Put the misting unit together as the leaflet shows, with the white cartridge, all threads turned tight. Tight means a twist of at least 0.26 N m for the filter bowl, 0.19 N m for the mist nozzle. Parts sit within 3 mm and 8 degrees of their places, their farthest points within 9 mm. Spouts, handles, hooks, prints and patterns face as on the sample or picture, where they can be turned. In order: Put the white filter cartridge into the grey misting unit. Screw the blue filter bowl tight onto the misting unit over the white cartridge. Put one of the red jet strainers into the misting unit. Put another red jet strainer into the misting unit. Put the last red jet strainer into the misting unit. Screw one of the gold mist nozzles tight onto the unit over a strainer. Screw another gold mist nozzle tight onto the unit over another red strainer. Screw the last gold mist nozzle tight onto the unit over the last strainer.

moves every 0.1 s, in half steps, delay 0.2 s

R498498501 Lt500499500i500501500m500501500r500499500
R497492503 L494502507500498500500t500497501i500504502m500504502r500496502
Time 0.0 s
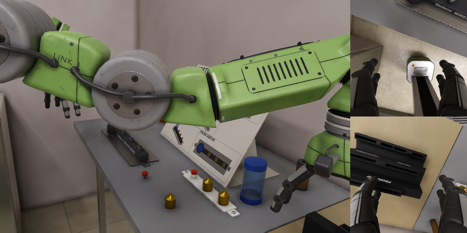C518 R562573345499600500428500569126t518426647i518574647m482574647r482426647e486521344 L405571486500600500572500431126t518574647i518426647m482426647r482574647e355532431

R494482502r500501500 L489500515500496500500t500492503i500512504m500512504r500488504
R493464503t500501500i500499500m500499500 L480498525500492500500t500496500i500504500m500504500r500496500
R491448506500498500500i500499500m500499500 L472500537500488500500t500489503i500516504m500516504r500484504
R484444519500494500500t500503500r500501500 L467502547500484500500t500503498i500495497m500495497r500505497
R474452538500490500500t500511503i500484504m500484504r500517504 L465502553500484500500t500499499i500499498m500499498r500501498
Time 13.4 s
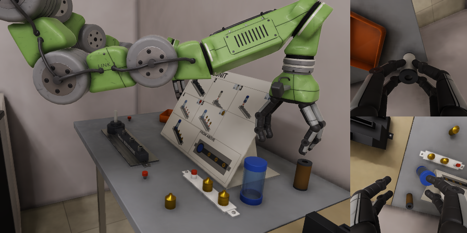C518 R562558395499600499427500569074t518455646i518545647m482545647r482455647e488517392 L511585602524597502490500600011t519514645i518487645m482487645r482513645e447529541

B489496515
L495496498 B478492531
B467488546
B459484557
B453481566
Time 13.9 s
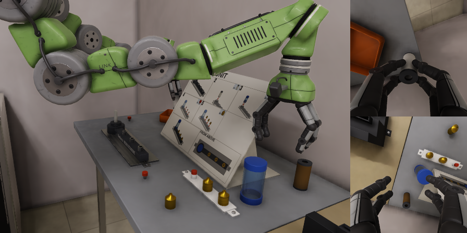C518 R561559400499600499424500565074t518455646i518545647m482545647r482455647e486517394 L501586605523597503486500599011t519514645i518487645m482487645r482513645e438529541

B450480570
B450480570
B454481566
B460484557
B468488545
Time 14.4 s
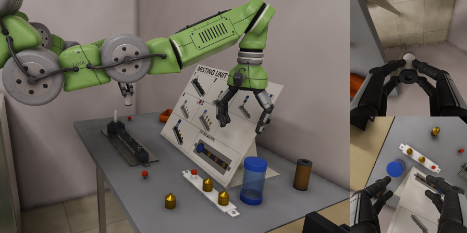C518 R542558422500600499411500546074t518455646i518545647m482545647r482455647e473517399 L435584607522597509463500593011t519514645i518487645m482487645r482513645e391529530

B478492531
B490496515
hold
hold
hold
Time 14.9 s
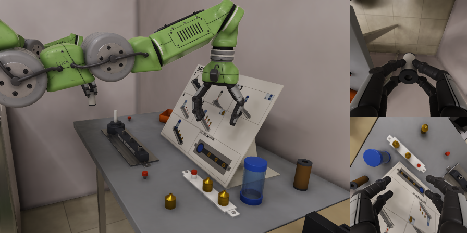C518 R530558433500600499405500532074t518455646i518545647m482545647r482455647e465517401 L396584600521597512450500586011t519514645i518487645m482487645r482513645e364528519

hold
hold
hold
hold
hold
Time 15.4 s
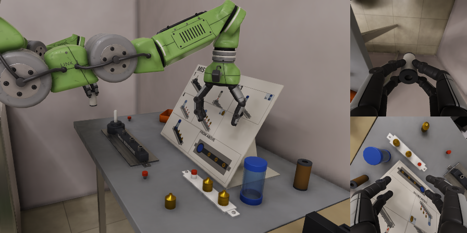C518 R531558434500600499405500532074t518455646i518545647m482545647r482455647e464517401 L398585601520597512450500586011t519514645i518487645m482487645r482513645e365529519

hold
hold
L503488486500502500500
L511476472
L525468449500506500500
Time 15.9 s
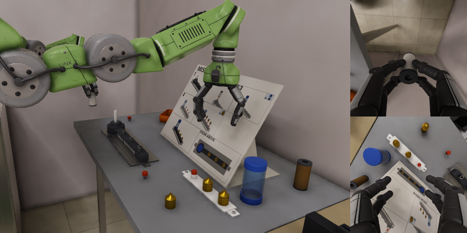C518 R531558434500600499405500532074t518455646i518545647m482545647r482455647e464517401 L398585601520597512450500587011t519514645i518487645m482487645r482513645e365529519

L539464429500510500500
L549466412500512500500i500517492m500516492
L554470403500510500500
L555474401498510501500
L554476403497512499500
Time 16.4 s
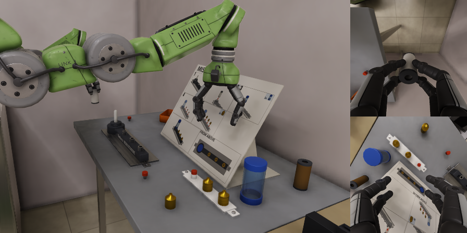C518 R530558434500600499405500532074t518455646i518545647m482545647r482455647e464517401 L405577587521597511455499589011t519514645i518487645m482487645r482513645e367537510

L554476403497512499500
L554476403498512501500
L554474403498512501500
L554476403498512501500
L554476403498512501500
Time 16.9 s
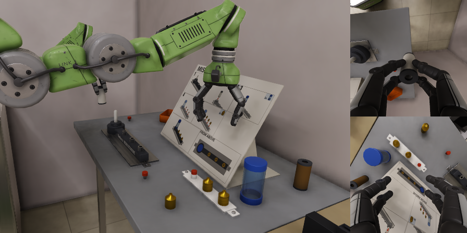C518 R531558434500600499405500532074t518455646i518545647m482545647r482455647e464517401 L420571562522597509464499593011t519514645i518487645m482488645r482513645e372545495

L554476403497512499500
L554476403497512499500
L551478407498510501500
L544482416500510500500
L539488429500510500500
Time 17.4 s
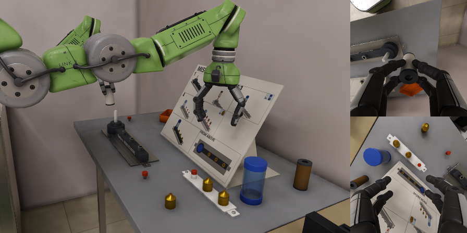C518 R531558434500600499405500532074t518455646i518545647m482545647r482455647e464517401 L435565536523597506474500597011t519514645i518487645m482488645r482513645e377545483

L526496451497508499500
L513500473497506499500
L503502490
L499500496
hold
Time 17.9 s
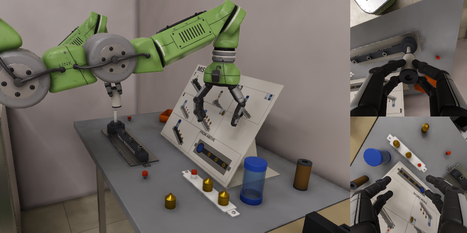C518 R531558434500600499405500532074t518455646i518545647m482545647r482455647e464517401 L444563521524597504481500598011t519514645i518487645m482488645r482513645e380545476

hold
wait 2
L496498501
L494500502
hold
hold
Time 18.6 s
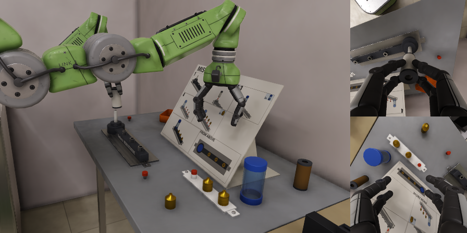C518 R531558434500600499405500532074t518455646i518545647m482545647r482455647e464517401 L444563520524597504481500598011t519514645i518487645m482488645r482513645e380545476

hold
L497500499501500502500
L496504500500500506500
L496508500499500509500
L496510500498500507500
L497508499
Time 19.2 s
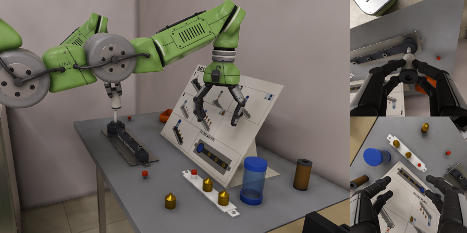C518 R531558434500600499405500532074t518455646i518545647m482545647r482455647e464517401 L444564521522598504481500598011t519514645i518487645m482488645r482513645e380544476

L497508499
L497508499e498504501
L496510500e498504501
L497510499e498504501
L497510499e500506500
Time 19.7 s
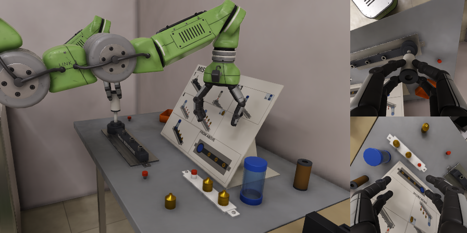C518 R531558434500600499405500532074t518455646i518545647m482545647r482455647e464517401 L443567521518598503481500598011t519514645i518487645m482488645r482513645e380544476

L497508499e500504500
L497510499e499504498
L497510499
L497510499
L497510499
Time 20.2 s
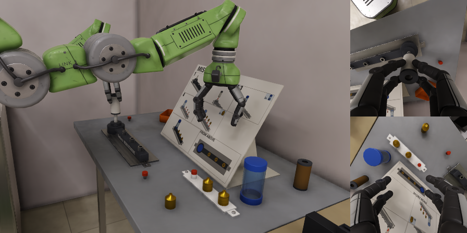C518 R531558434500600499405500532074t518455646i518545647m482545647r482455647e464517401 L443570521518598503481500598011t519514645i518487645m482488645r482513645e379546475

L497510499
L497510499
L497510499
L497508499
L497510499t499490497i501518492m501515494r501484493
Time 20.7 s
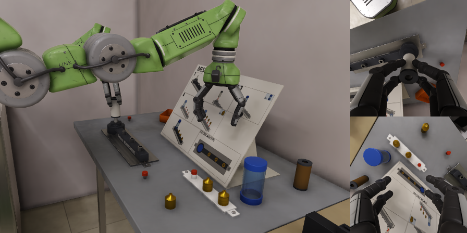C518 R531558434500600499405500532074t518455646i518545647m482545647r482455647e464517401 L443573521518598503481500598011t519514645i518487645m482488645r482513645e379548475

L497510499
L497510499
L497510499
L497508499
L497508499
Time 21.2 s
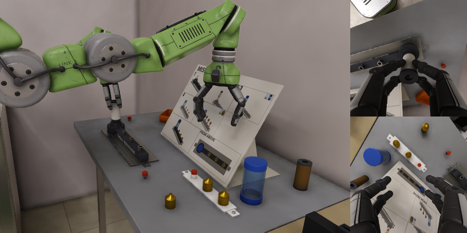C518 R531558434500600499405500532074t518455646i518545647m482545647r482455647e464517401 L443576521518598503481500598011t518514646i518487645m482487645r482513645e378549474

L497510499
L497508499
hold
hold
L498498501
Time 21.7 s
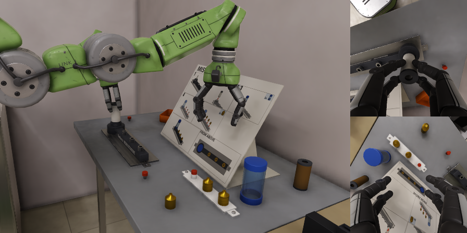C518 R531558434500600499405500532074t518455646i518545647m482545647r482455647e464517401 L443579521519598504481500598011t518514646i518487645m482487645r482513645e378551474

hold
hold
hold
hold
hold
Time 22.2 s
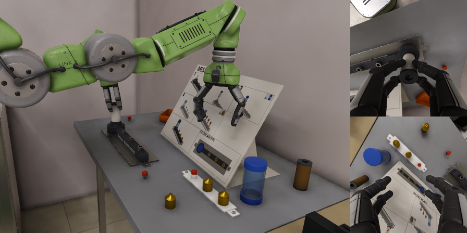C518 R531558434500600499405500532074t518455646i518545647m482545647r482455647e464517401 L443579521518598503481500598011t518514646i518487645m482487645r482513645e378551474

L497500499t500495498i500509496m500508497r500492497
Lt500499500i500501500m500501500r500499500
Lt500501500i500499500m500499500r500501500
Lt500502500i500498500m500498500r500501500
Lt500502500i500498500m500498500r500502500
Lt500503500i500497500m500498500r500502500
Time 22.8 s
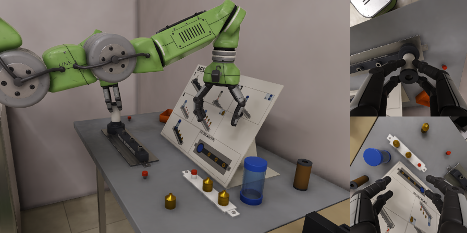C518 R531558434500600499405500532074t518455646i518545647m482545647r482455647e464517401 L443578521519598504481500598014t519515646i518486646m482486646r482515646e378551474

L497498499t500509500i500490500m500490500r500510500
Lt500511500i500489500m500488500r500513500
Lt500508501i500491501m500490501r500510501
Lt500503500r500504501
hold
hold
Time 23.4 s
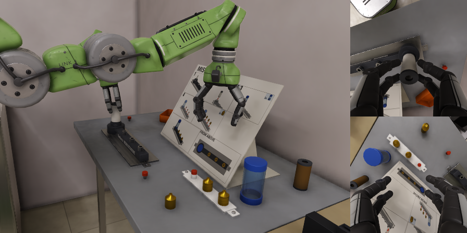C518 R531558434500600499405500532074t518455646i518545647m482545647r482455647e464517401 L443579521519598503481500598036t519527647i518475646m482475646r482527646e378551474

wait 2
R506500489500496500500 L497488499
R519504473500492500500e513494490 L494478500e504494505
R539510452502486499500 L484464508499496503500
R554516436502482499500 L471456518498490507500i500501500m500501500r500498500
R561522426500478500500 L448462531497484510500r500499500
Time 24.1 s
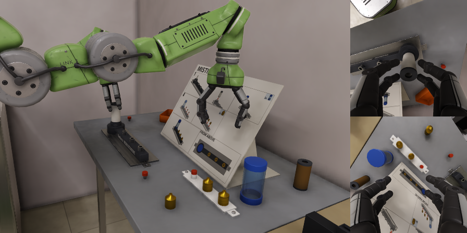C518 R534559430499600499404500528074t518455646i518545647m482545647r482455647e466516400 L442576521518598503481500598038t519527646i518473647m482473647r482527647e378550475

R564524423499478498500 L427478544498480512500m500501500
R553528434499478498500 L414494553496476512500t500496499i500506498m500507498r500494498
R540530450499480498500 L409502558495476510500t500492498i500511497m500511497r500489497
R522526470499484498500 L405506559497476510500t500499500i500502500m500503500r500497500
R509518486500490496500 L404508557497476510500t500496499i500506499m500506499r500494499
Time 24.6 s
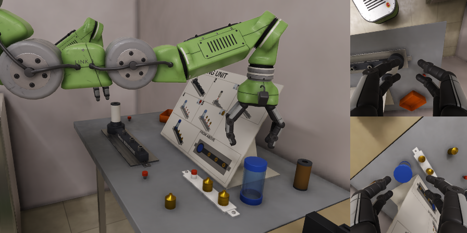C518 R550566412499600499400499509074t518455646i518545647m482545647r482455647e476518393 L426569532509600503464500593032t519525646i518477646m482476646r482523646e374542478

R502508495500494496500 L406508556497476508500t500503502i500494502m500495502r500506502
R497502499499498498500 L407508558496476506500i500496501m500496501r500505501
L409508558498476505500
L412508554498476505500
L420506549500476504500
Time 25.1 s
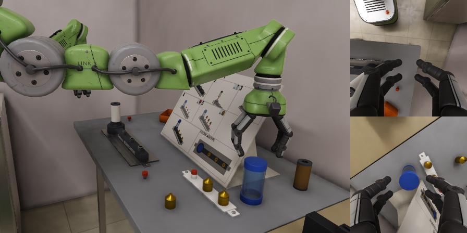C518 R552570409500600499400500502074t518455646i518545647m482545647r482455647e479521391 L401572547502600500445501583031t519524647i518477646m482477646r482523646e366538483

L432504540501478502500
L453502527501484502500
L472502515501490502500
L487500505
hold
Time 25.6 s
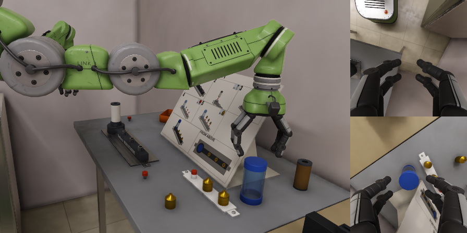C518 R552570409500600499400500502074t518455646i518545647m482545647r482455647e479521391 L384573558500600499430500572032t519524647i518476646m482476646r482524646e360538490

hold
hold
L497498499
hold
R496496501
hold
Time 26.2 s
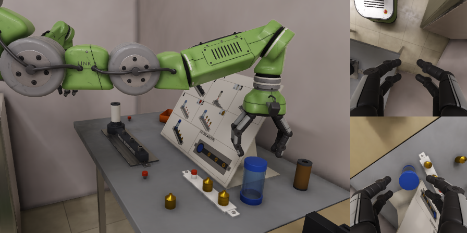C518 R552570409500600499400500502074t518455646i518545647m482545647r482455647e478521391 L383573558500600500430500571032t519524647i518476646m482476646r482524646e360538490

hold
hold
R496506501t500501500i500499500m500499500r500501500
R494516502t500503500i500497500m500497500r500503500
R496526501t500505500i500495500m500495500r500505500
R498530501t500505500i500495500m500495500r500505500
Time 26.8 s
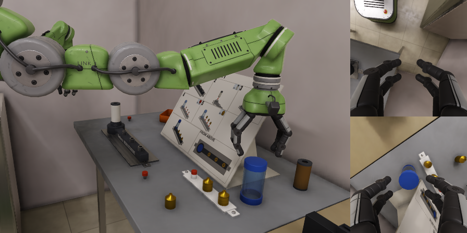C518 R552570410500600499400500502074t518455646i518545647m482545647r482455647e478521391 L383573558500600500430500571032t519524647i518476646m482476646r482524646e360538490

R497530499i500496500m500496500r500504500
R497526499t500508500i500488499m500488499r500512499
R497520497t500504500i500496500m500496500r500504500
R497510499t500508500i500492500m500492500r500508500
R497504499t500511500i500491500m500491500r500509500
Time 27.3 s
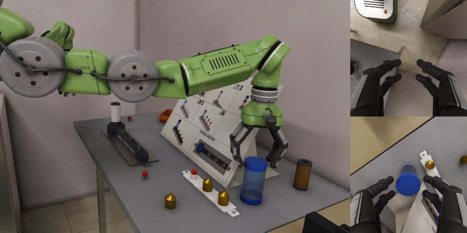C518 R552578410500600499400500502060t518462646i518538647m482538647r482462647e478525391 L383573558500600500430500571032t519524647i518476646m482476646r482524646e360538490

Rt500503500i500497500m500497500r500503500
R497498499t500506498i500489497m500489497r500511497
Rt500512496i500479494m500481494r500519494
Rt500518495i500474492m500475492r500525492
R499490496t500517495i500476492m500478493
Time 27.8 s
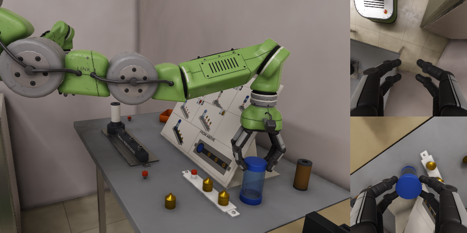C518 R552580410500600499400500502042t518471646i518529646m482528646r482472646e478526391 L383574558500600500430500571032t519524647i518476646m482476646r482524646e360538490

R500482494
R502476482r500522493
R504476473
R506480465
R506486461
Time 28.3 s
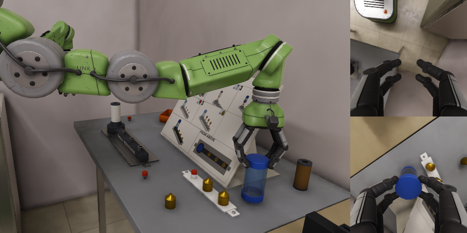C518 R553577408500600499400500502040t519472646i518528646m482526645r482473646e478524390 L383574558500600500430500571032t519524647i518476646m482476646r482524646e360538490

R505494468
R503498480
hold
hold
hold
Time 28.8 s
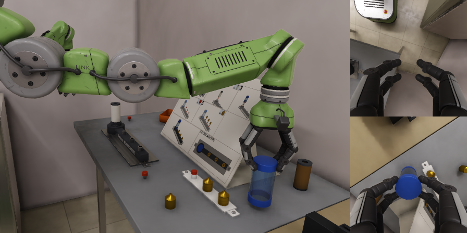C518 R555575400500600499400500502040t519472646i518528646m482526645r482473646e479523387 L383573558500600500430500571032t519524647i518476646m482476646r482524646e360538490

hold
B500501499
B501509491
B503522476
B505537460
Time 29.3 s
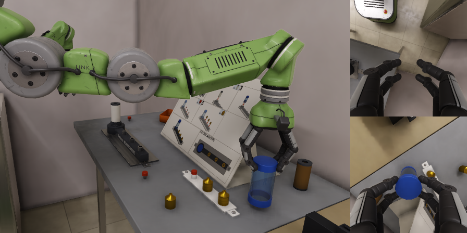C518 R554575400500600499400500502040t519472646i518528646m482526645r482473646e479523386 L383573558500600500430500571032t519524647i518476646m482476646r482524646e360538490

B506547450
B507551446
B507547450
B506538459
R505504490 B503524473
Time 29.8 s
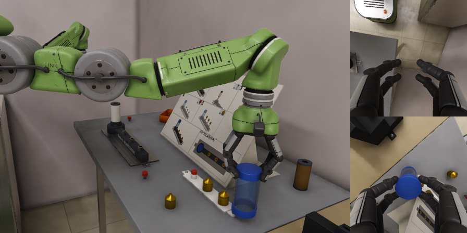C518 R540574389500600499402500518040t519472646i518528646m482526645r482473646e466523387 L397574573500600500442500582032t519524647i518476646m482476646r482524646e363538506

R506506487503500501500
hold
hold
hold
hold
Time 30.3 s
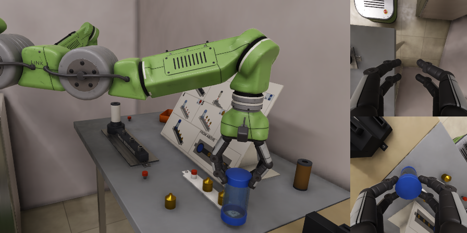C518 R536575383500600500403500525040t519472646i518528646m482526645r482473646e459523387 L404573576500600500448500585032t519524647i518476646m482476646r482524646e366538515

hold
hold
hold
hold
R494486500500496500500
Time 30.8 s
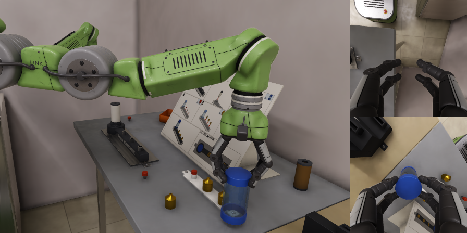C518 R535575384500600499403500525040t519472646i518528646m482526645r482473646e459523387 L404574577500600500447500585032t519524647i518476646m482476646r482524646e366538515

R489470511500490500500
R478454530500480500500
R466444550500472500500
R454446568500468500500
R445456578500466500500
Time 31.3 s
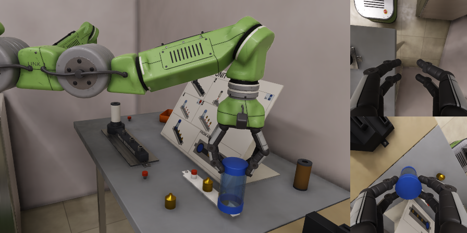C518 R533568388500600500401500515040t519472646i518528646m482526645r482473646e457522388 L404573576500600500448500585032t519524647i518476646m482476646r482524646e366538515

R441468584501464502500
R439476586501464502500
R438482589501466502500
R439484591501466502500
R438486589501464502500i501476492m501480494r501522493
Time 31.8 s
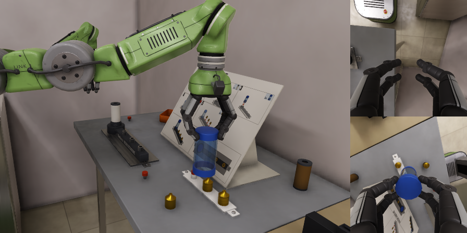C518 R518559409501600499401501483040t519472646i518528646m482526645r482473646e447521397 L404573576500600500448500585032t519524647i518476646m482476646r482524646e366538515

R436486590501464502500
R436486590501464502500
R438486589501466502500
R438488589501466502500
R440488588501464502500
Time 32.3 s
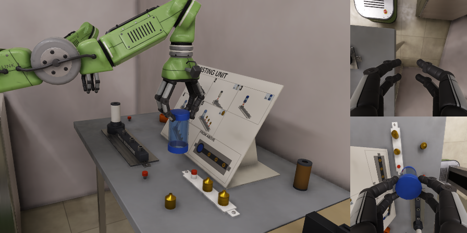C518 R502556433501600499412500453040t519472646i518528646m482526645r482473646e435520406 L404574576500600500448500585032t519524647i518476646m482476646r482524646e366538515

R440486588501464502500
R439486586501466502500
R439486586501466502500
R439486586503466501500
R439486586502466499500
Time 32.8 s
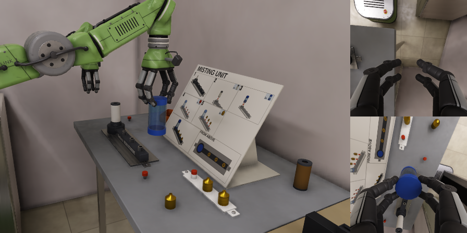C518 R487553457500600499431499427040t519472646i518528646m482526645r482473646e428517415 L404574577500600500448500585032t519524647i518476646m482476646r482524646e366538515

R439488584500466500500
R439486586501466502500
R439486586503466501500
R441486586503464501500
R441486584502464499500e486470546 Le501502502
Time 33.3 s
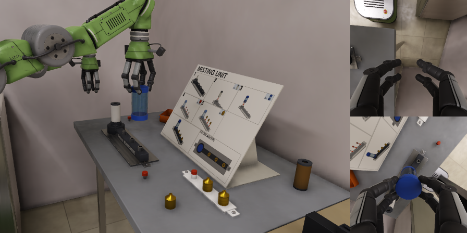C518 R471549481500600499458499409040t519472646i518528646m482526645r482473646e423514426 L404574577500600500448500585032t519524647i518476646m482476646r482524646e366538515

R439484584502466499500
R441486584502466499500
R441488584503466501500
R444488580503466501500
R451492571502468499500
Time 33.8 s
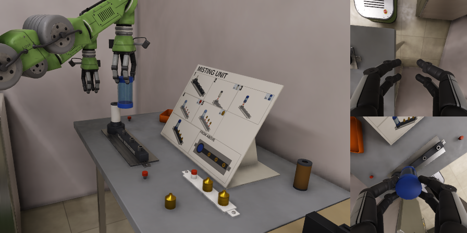C518 R455546504500600499489499401040t519472646i518528646m482526645r482473646e419508439 L404574577500600500448500585032t519524647i518476646m482476646r482524646e366539515

R458496557502470499500
R472500537502478499500
R484502519502486499500
hold
R499498498503498501500i501476492m501480494r501522492
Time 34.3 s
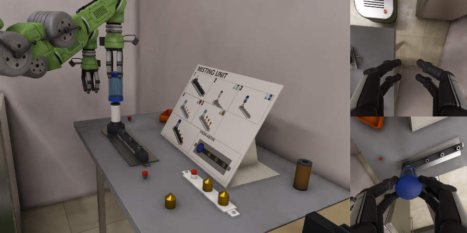C518 R444546521500600499515499401040t519472646i518528646m482526645r482473646e415505452 L404574577500600500448500585032t519524647i518476646m482476646r482524646e366539515

Ri501476492m501480494r501522492
R499498496i501476492m501480494r501522492
Ri501476492m501480494r501522493
Ri501476492m501480494r501522493
Ri501476492m501480494r501522493
Ri501476492m501480494r501522493
R500498494i501476492m501480494r501522493
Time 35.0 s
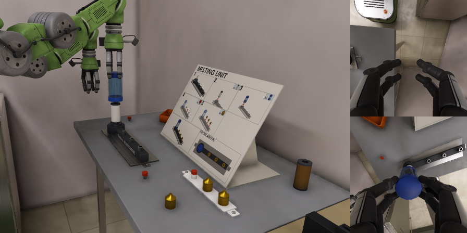C518 R444546521500600500516500401040t519472646i518528646m482526645r482473645e415506453 L404574577500600500448500585032t519524647i518476646m482476646r482524646e366538515

R502498493i501476492m501480494r501522493
Ri501476492m501480494r501522493
Ri501476492m501480494r501522493
Ri501476492m501480494r501522493
Ri501476492m501480494r501522493
R498500494i501476492m502480494r501522493
R497504493t499517494i502476492m502480494r502522493
R497512493i502476492m502480494r502522493
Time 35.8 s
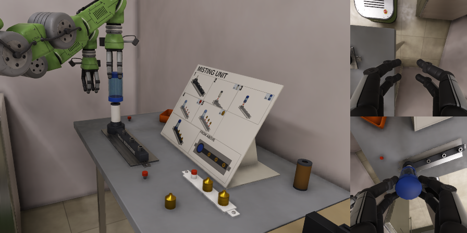C518 R444546521500600500516500401040t519472646i518528646m482526645r482473645e415506452 L404574577500600500448500585032t519524647i518476646m482476646r482524646e366538515

R498520494i502476492m502480494r502522493
R499530496i502476492m502479494r502522493
R499542496t500516495i502476492m502479494r502522493
R499546496i502476492m502479494r502522493
R499550496i502476492m502479494r502522493
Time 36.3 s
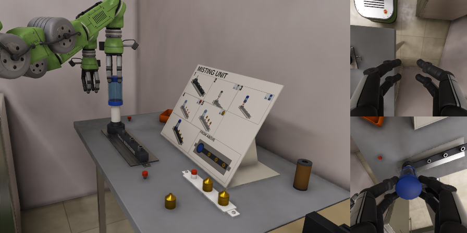C518 R444551520500600500516500401040t518472646i518528646m482527646r482474645e415510452 L404574577500600500448500585032t519524647i518476646m482476646r482524646e366538515

R499546496i502476492m502479494r502522493
R499542496i502476492m502479494r502522493
R499534496i502476492m502479494r502522493
R499524496i502476492m502479494r502522493
R499516498i502476492m502479494r502522493
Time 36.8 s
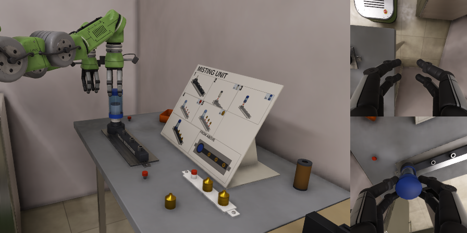C518 R444564520500600500516500401040t519472646i518528646m482527646r482474646e415519451 L404574577500600500448500585032t519524647i518476646m482476646r482524646e366538515

R499514496i502476492m502479493r502522493
R499510496i502476492m502479493r502522493
R499508496i502476492m502479493r502522493
R502504495i502476492m502480494r502522493
Ri502476492m502480494r502522493
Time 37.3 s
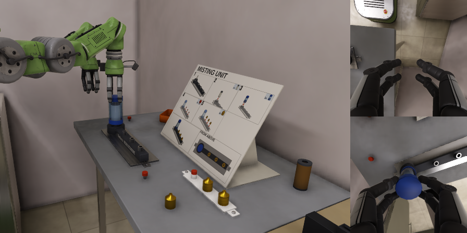C518 R443569521500600500516500401040t519472646i518528646m482526646r482473646e414522450 L404574577500600500448500585032t519524647i518476646m482476646r482524646e366538515

Ri502476492m502480494r502522493
Ri502476492m502480494r502522493
Ri502476492m502480494r502522493
R501498497i502476492m502480494r502522493
Ri502476492m502480494r502522493
Ri502476492m502479494r502522493
Ri502476492m502479493r502522493
